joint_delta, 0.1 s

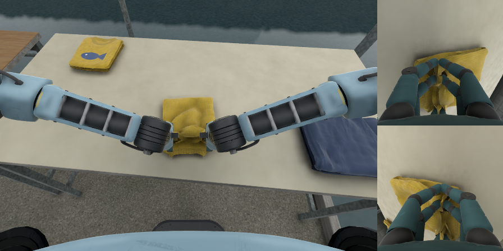R joints 94 30 -122 125 -134 70 109, 419 -84 45, 46 0 -89, -89 0 -46, 0, tips 19 -3 131, 19 7 132, -19 12 130, -19 -5 132. L joints 92 30 -119 125 -135 72 107, 419 77 45, 47 0 -88, 88 0 47, 0, tips 19 5 132, 19 -11 133, -19 -13 130, -19 5 131. Torso joints 688. Base. Head 0 57. Camera 123 0 575, 54 0 -84, 0 -100 0

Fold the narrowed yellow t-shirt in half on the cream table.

R497500501495515493491500t500523486i500465475m500468481r500532476 L498500502494516493490500t500475484i500537475m500530483r500469478 B500500500
